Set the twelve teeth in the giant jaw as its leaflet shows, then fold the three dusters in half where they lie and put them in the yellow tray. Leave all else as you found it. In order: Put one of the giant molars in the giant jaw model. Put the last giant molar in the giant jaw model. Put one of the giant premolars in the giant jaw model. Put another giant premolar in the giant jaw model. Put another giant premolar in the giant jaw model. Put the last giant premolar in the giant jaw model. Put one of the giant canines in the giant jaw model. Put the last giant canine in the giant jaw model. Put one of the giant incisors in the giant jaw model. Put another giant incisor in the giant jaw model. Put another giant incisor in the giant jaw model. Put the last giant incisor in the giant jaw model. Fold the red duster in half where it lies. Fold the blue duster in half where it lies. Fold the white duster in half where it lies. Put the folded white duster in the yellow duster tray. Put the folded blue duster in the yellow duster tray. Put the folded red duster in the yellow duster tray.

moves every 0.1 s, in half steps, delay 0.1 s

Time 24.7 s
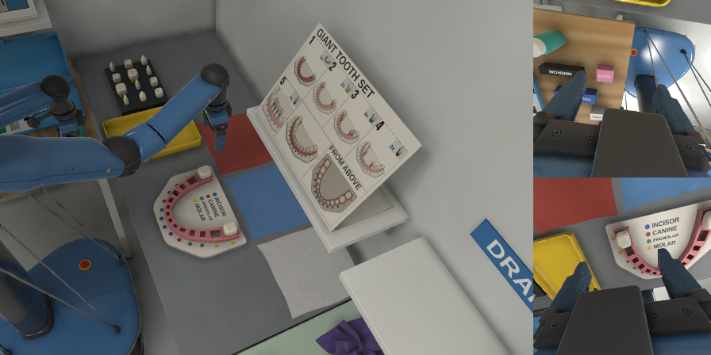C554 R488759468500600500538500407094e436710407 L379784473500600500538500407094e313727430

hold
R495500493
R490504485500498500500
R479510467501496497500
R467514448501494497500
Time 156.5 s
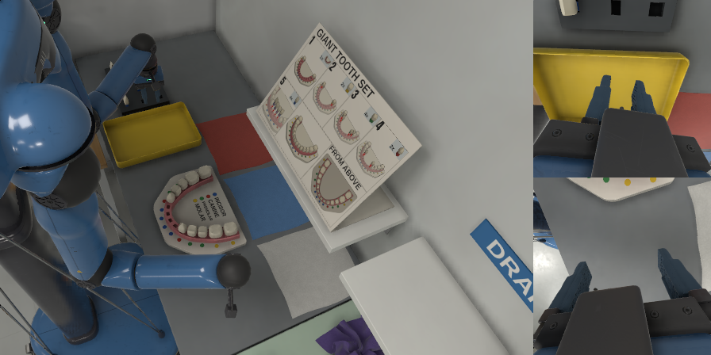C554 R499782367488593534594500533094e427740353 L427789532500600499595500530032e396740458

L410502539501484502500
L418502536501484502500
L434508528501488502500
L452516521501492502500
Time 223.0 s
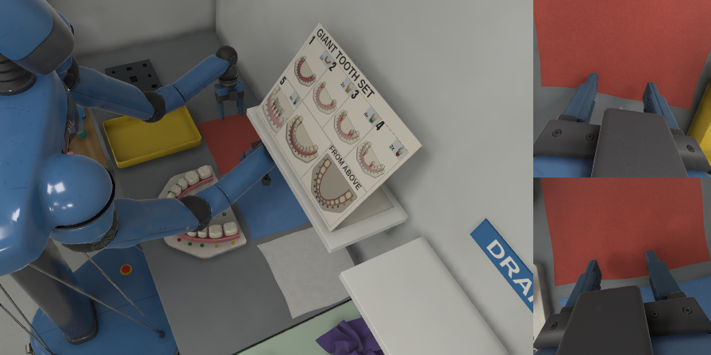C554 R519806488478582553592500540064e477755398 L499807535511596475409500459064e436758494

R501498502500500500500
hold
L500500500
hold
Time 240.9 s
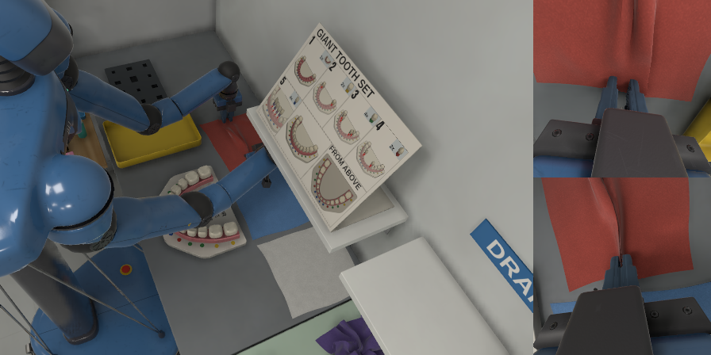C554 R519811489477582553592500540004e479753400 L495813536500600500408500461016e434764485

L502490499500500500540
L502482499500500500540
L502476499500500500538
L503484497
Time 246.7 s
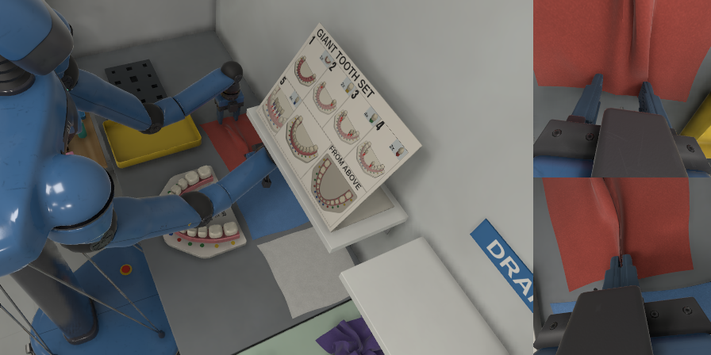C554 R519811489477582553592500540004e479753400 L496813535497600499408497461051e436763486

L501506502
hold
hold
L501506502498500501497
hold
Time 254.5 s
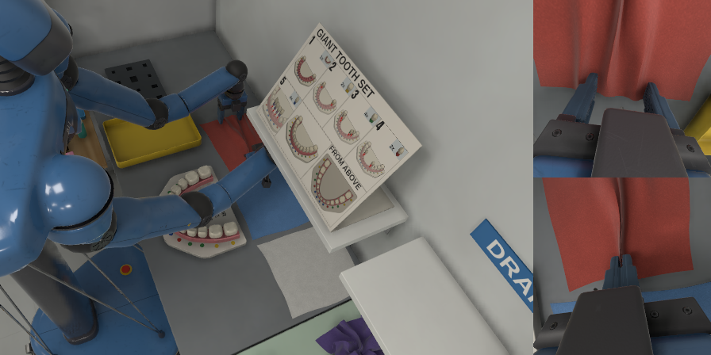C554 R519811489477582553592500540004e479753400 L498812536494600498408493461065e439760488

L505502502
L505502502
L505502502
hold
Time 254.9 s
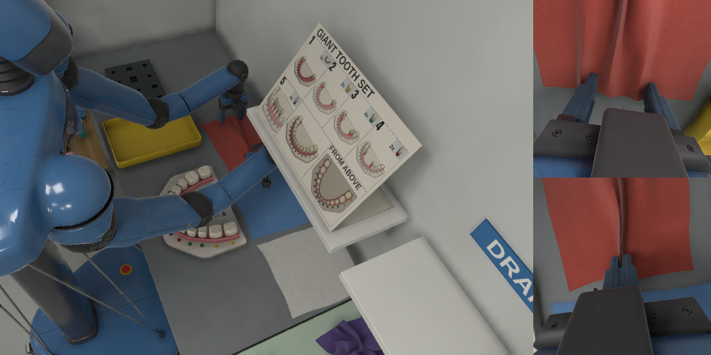C554 R519811489477582553592500540004e479753400 L499812536494600498408493461065e440759488

L505502502
hold
L505502502
L505502502
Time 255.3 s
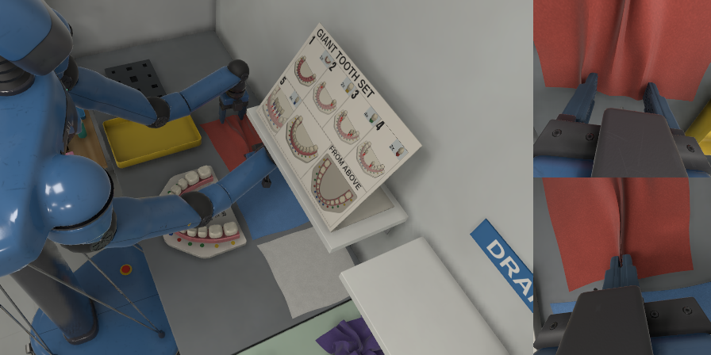C554 R519811489477582553592500540004e479753400 L499812536494600498408493461065e440758489

L505502502
L505502502
hold
L504502500
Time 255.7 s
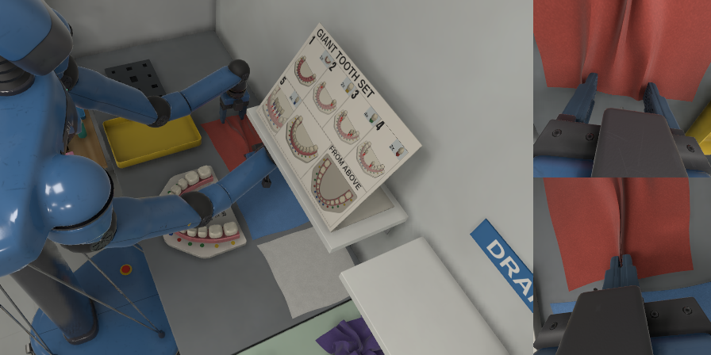C554 R519811489477582553592500540004e479753400 L500812537494600497408493461065e441758489

L504504500
L503506501500500496500
L503506501503500492500
L503508501503500492500
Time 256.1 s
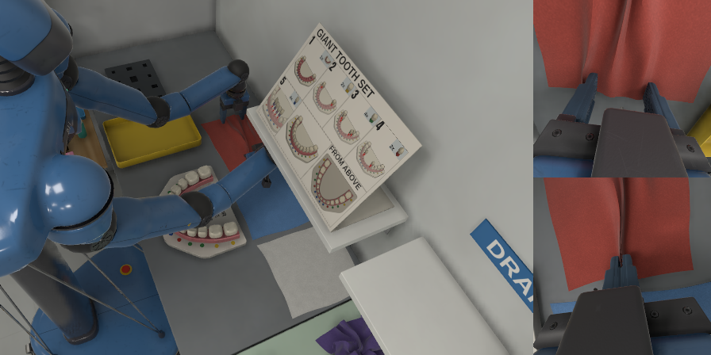C554 R519811489477582553592500540004e479753400 L500813537496600498408496461065e440758489

L503506501502500495500
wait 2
L502504499
L502504499500500500497
hold
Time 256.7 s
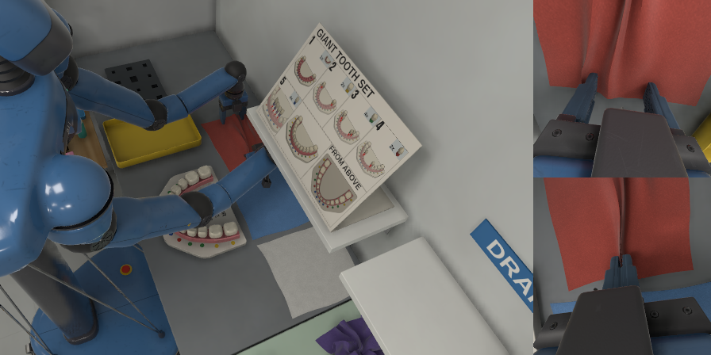C554 R519811489477582553592500540004e479753400 L500813537499600500408499460065e438760487

hold
hold
hold
L500504500498500501497
hold
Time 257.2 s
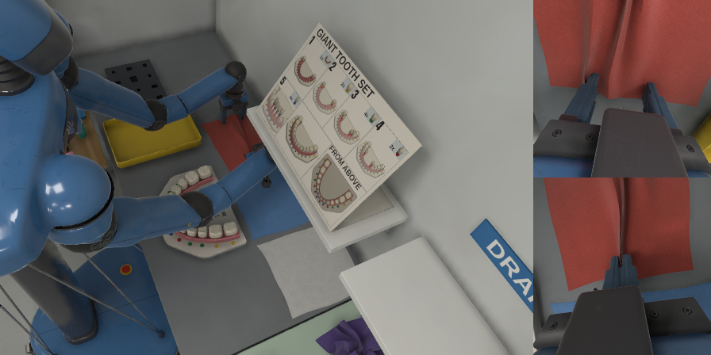C554 R519811489477582553592500540004e479753400 L500813537500600500408500460063e438761487

L500504500500500500497
hold
L500504500498500501497
hold
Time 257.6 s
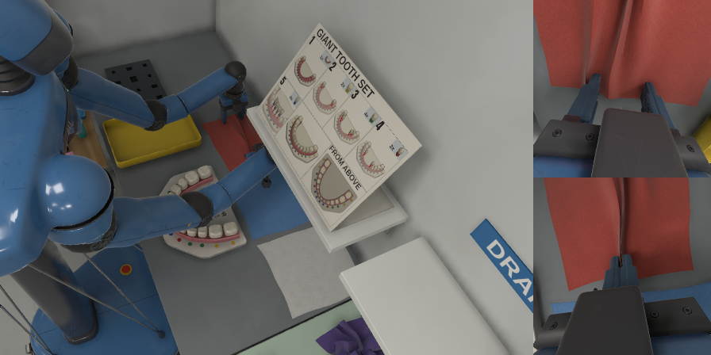C554 R519811489477582553592500540004e479753400 L500813537500600500408500461058e438761487

L500504500501500502497
hold
L499504498500500500497
hold
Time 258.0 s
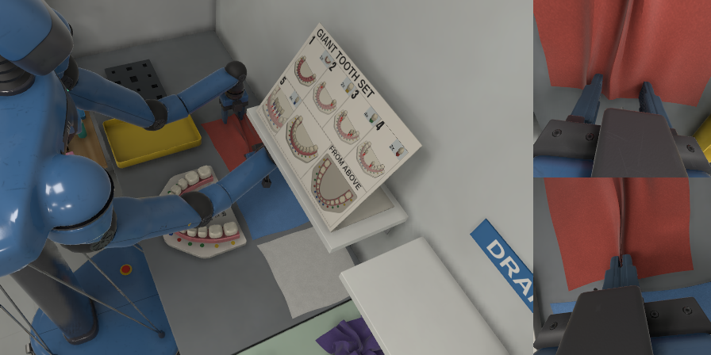C554 R519811489477582553592500540004e479753400 L500813537499600500408500461053e438760487

L500504500498500501497
hold
L500504500498500501497
hold
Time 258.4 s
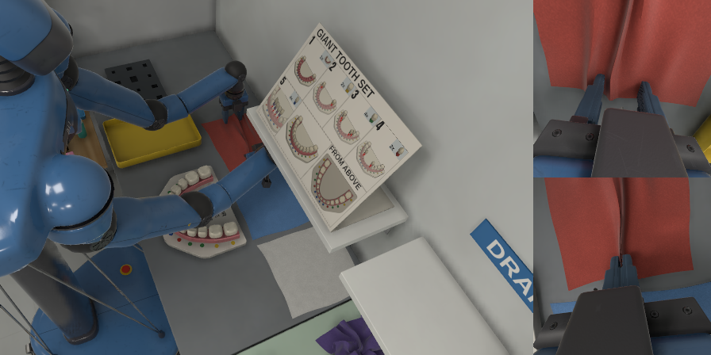C554 R519811489477582553592500540004e479753400 L500813537500600500408500461047e438760487

L500504500501500502497
hold
hold
hold
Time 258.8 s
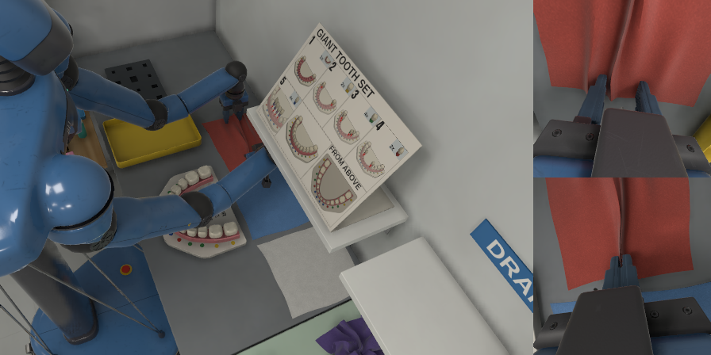C554 R519811489477582553592500540004e479753400 L501813537499600500408499461042e438760487

hold
L500504500499500498497
hold
L500504500499500498497
hold
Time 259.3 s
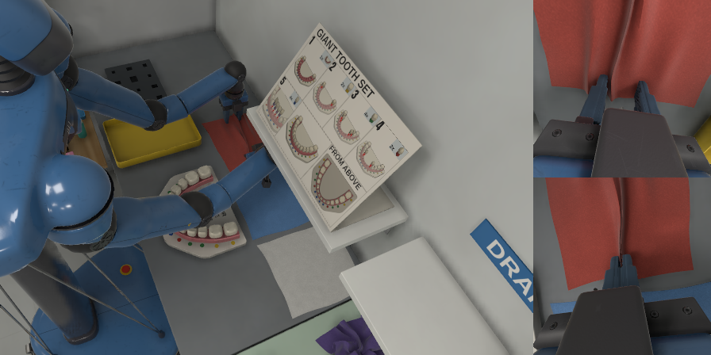C554 R519811489477582553592500540004e479753400 L500813537500600500408500461038e438761487

L502506499500500500497
hold
L503504501502500499497
hold
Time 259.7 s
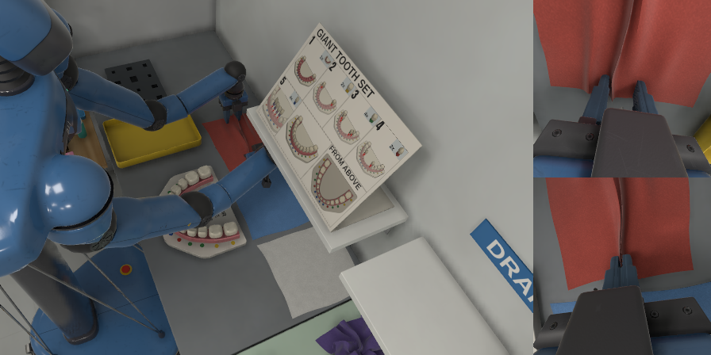C554 R519811489477582553592500540004e479753400 L500813537500600500408500461033e438761487

L503506501499500498497
hold
L503504501500500500497
hold
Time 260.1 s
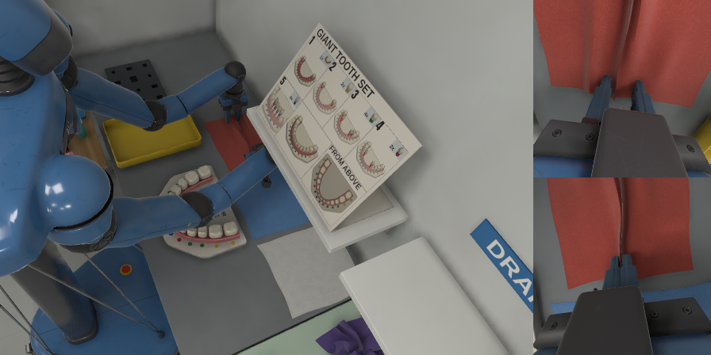C554 R519811489477582553592500540004e479753400 L500813537500600500408501461029e438761487

L503506501499500498497
hold
L500504500500500500497
hold
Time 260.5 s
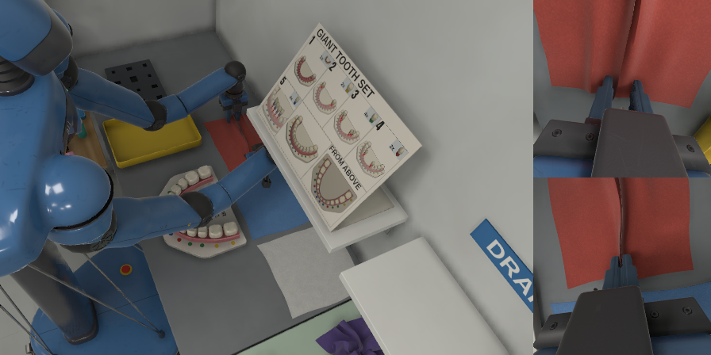C554 R519811489477582553592500540004e479753400 L500813537501600500408501461024e438761487

L503506501500500500497
hold
hold
hold
L500506500501500497497
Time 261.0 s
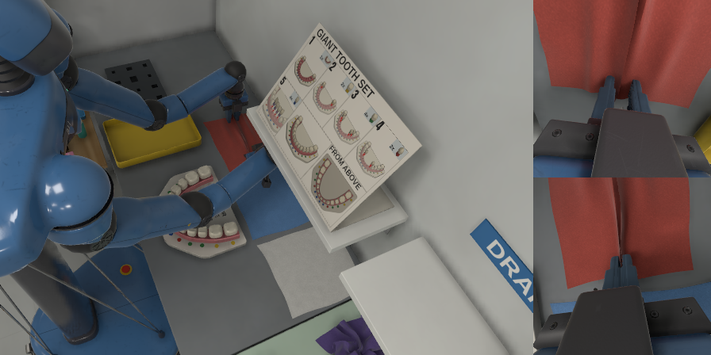C554 R519811489477582553592500540004e479753400 L500813537500600500408500460022e438761487

hold
L500506500499500498497
hold
L503506501500500500497
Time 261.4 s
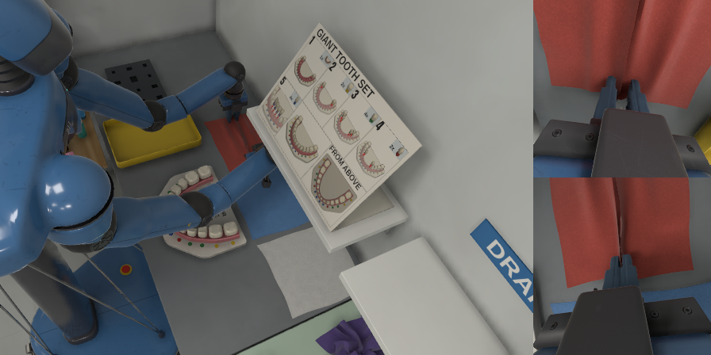C554 R519811489477582553592500540004e479753400 L500813537501600501408501461019e437761487

hold
hold
L501506502499500498497
hold
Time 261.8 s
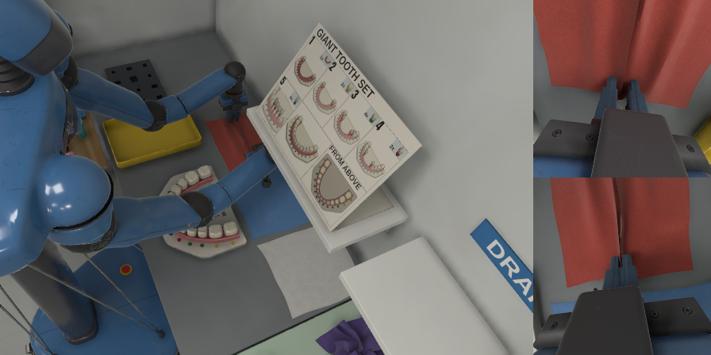C554 R519811489477582553592500540004e479753400 L500813537501600501408501460017e438761487

L501506502502500499497
hold
hold
hold
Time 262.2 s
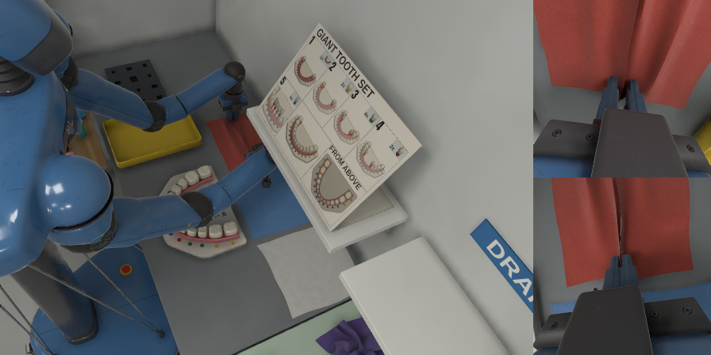C554 R519811489477582553592500540004e479753400 L500813537501600501408502460015e437761487

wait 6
L503504501
L503502501498500501500
L501502502498500501497
hold
hold
hold
hold
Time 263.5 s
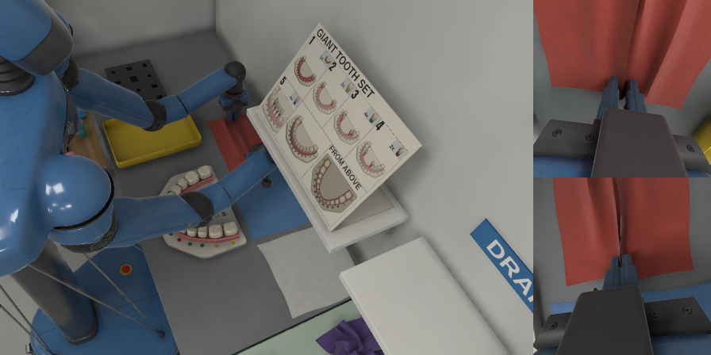C554 R519811489477582553592500540004e479753400 L501813536501600500408501460013e438761487

L501502502500500500497
hold
L501502502500500500497
hold
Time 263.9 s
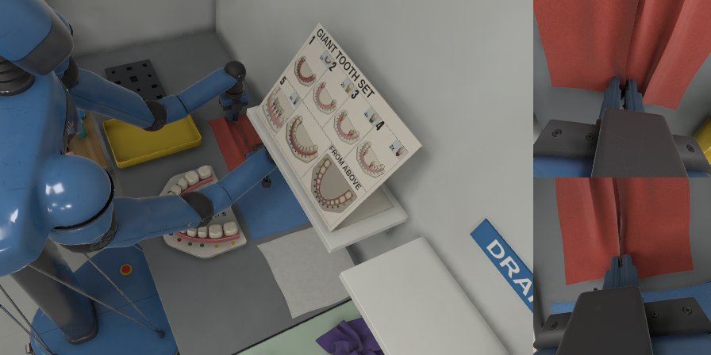C554 R519811489477582553592500540004e479753400 L501813536501600500408501460006e438761487

L501502502502500499497
hold
hold
hold
R500500500500500496500 L500498500501500497500
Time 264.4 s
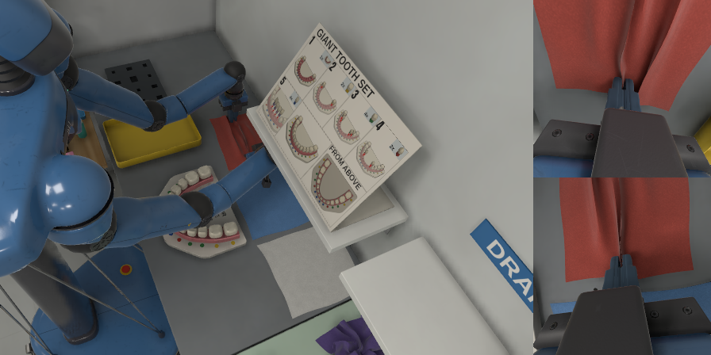C554 R519811489477582553592500540004e479753400 L501813536501600500408501460003e438761487

R499494498503500490500 L500494496504500494507
R500488500507500484500 L501488497506500487500
R500482500509500479500 L503484501509500479500
R500480500510500475500 L503480501511500474500
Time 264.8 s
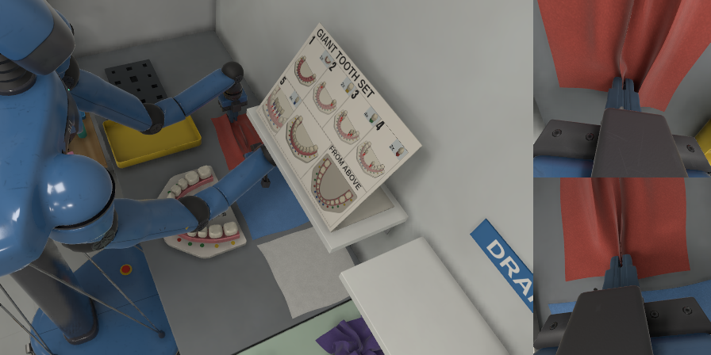C554 R519810489482582555591493540004e476757398 L501812536506600503408507461003e435764485

R502480499511500474500 L503480501511500474500
R503480501511500474500 L503480501511500474500
R503478501511500474500 L503478501511500474500
R503476501511500474500 L503476503511500474500
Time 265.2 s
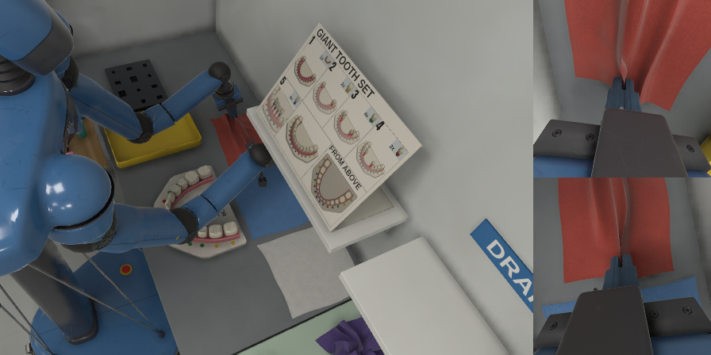C554 R520805489498579561588472539004e469764392 L502807536526596511412528462003e427770480

R503474501511500474500 L505474502511500474500
R504472500511500474500 L507472502511500474500
R507470502511500474500 L508468503511500474500
R508470503511500474500 L508468505511500474500
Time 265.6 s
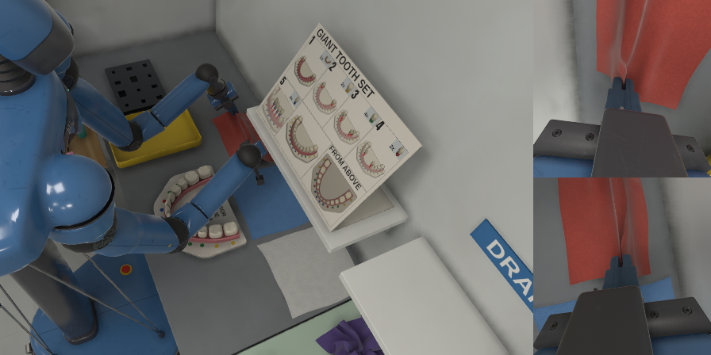C554 R520800489513572568580452535004e463768388 L503801537544588519420548465003e419774475

R510468505511502474500 L511468506510500475500
R513468506511502474500 L513468506510500475500
R513468506510500477500 L516466507510500477500
R515468505509500479500 L516468507509500479500
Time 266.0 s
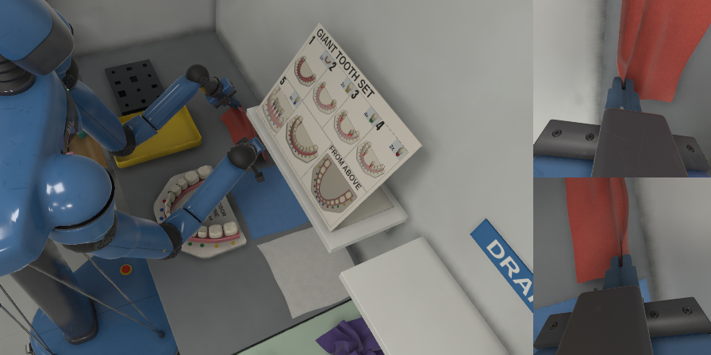C554 R523793490527562574569434530004e459771385 L505794538560575526431566470004e414776471

R516472507508500482500 L516470507509500479500
R513480506506500487500 L513478506507500484500
R508486503505500490500 L508486505503500492500
R504492500 L505494502
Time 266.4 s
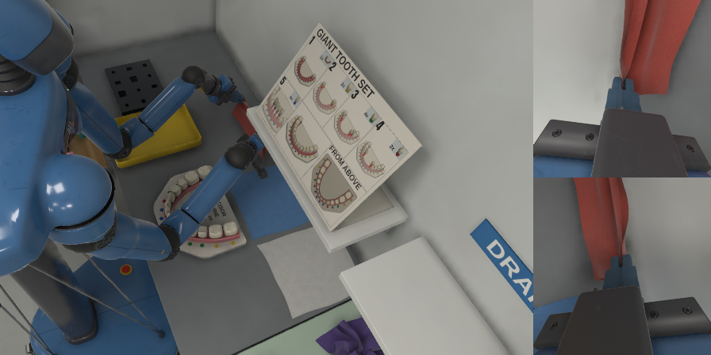C554 R526787492534553577559424526004e458771384 L508788539570564530441577475004e412777470

hold
hold
hold
hold
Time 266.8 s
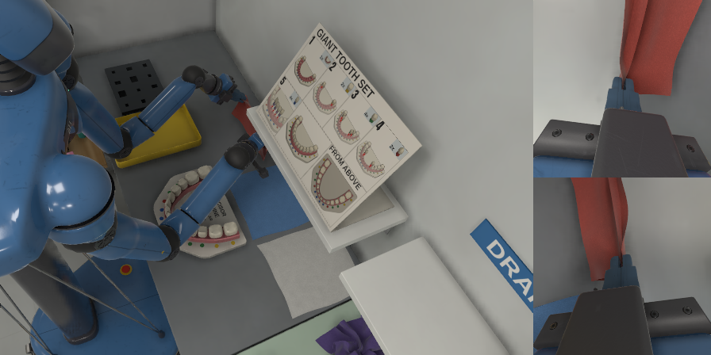C554 R527786492536551578558422525004e458772384 L509787540571563530442577475004e413777470

hold
hold
hold
hold
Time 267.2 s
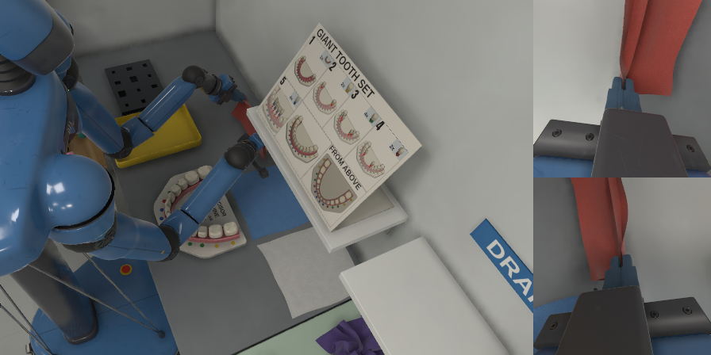C554 R526786492536551578558422525004e458772384 L509787540571563530442577475004e413777470

hold
hold
hold
hold
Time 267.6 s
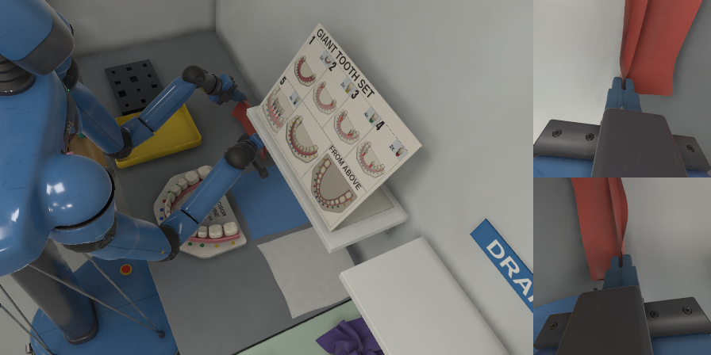C554 R526786492536551578558422525004e458772384 L509787540571563530442577475004e413777470

hold
hold
hold
hold
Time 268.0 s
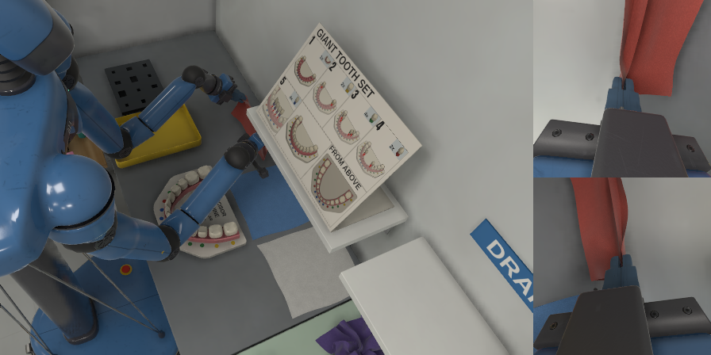C554 R526786492536551578558422525004e458772384 L509787540571563530442577475004e413777470

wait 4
R503498501 L504498500501500497500
R508500503 L510498505
R518500508501500497500 L516500509503500497500
R526500511502500495500 L523500510502500495500
R528502513502500495500 L528502513502500495500
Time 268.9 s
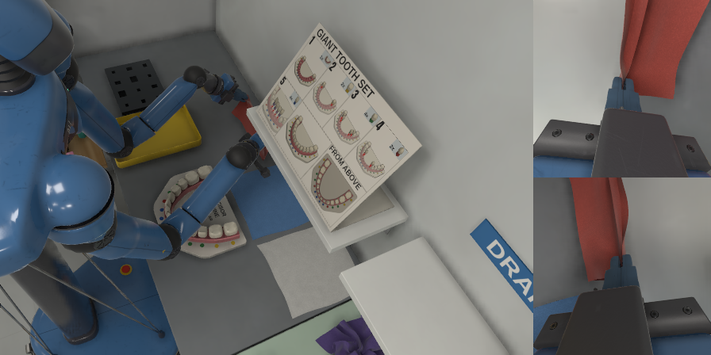C554 R529786493536551578557422525004e460771385 L511787541572562531443579476004e414776471

R527508509502500495500 L528506513
R515514505500500500500 L515514505
R499518498 L497518499499498503500
R484514491497500508500 L483516494497498508500
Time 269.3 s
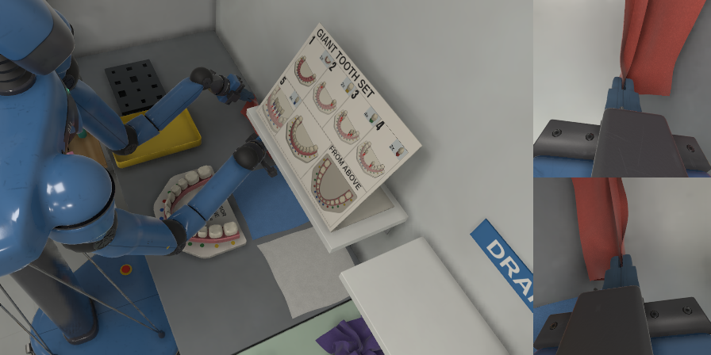C554 R534788495537549579555420524004e462769387 L517789543574560531445580477004e416775473

R474510489495500510500 L474508489495500510500
R472504487495500510500 L472504487495500510500
R472502487495500510500 L470504488495500510500
R472502487494500511500 L470504488496500512500
